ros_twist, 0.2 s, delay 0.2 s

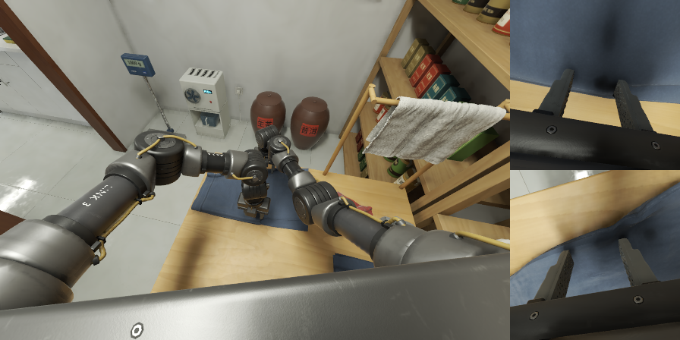R 626 -105 833, 0 -1 -100, -32 -95 1, 57. L 413 -32 834, 0 0 -100, -32 -95 0, 51. Base. Head -6 54. Camera 123 -7 1540, 58 -6 -81, -10 -100 0

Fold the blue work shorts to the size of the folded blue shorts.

right_twist: {linear: {x: 0.001, y: -0.001, z: -0.007}, angular: {x: 0.00, y: 0.00, z: 0.00}}
right_gripper: {position: 0.057}
left_twist: {linear: {x: 0.002, y: 0.000, z: -0.003}, angular: {x: 0.00, y: 0.00, z: 0.00}}
left_gripper: {position: 0.051}
cmd_vel: {linear: {x: 0.000, y: 0.000}, angular: {z: 0.00}}
head: {pan: 0.00, tilt: 0.00}
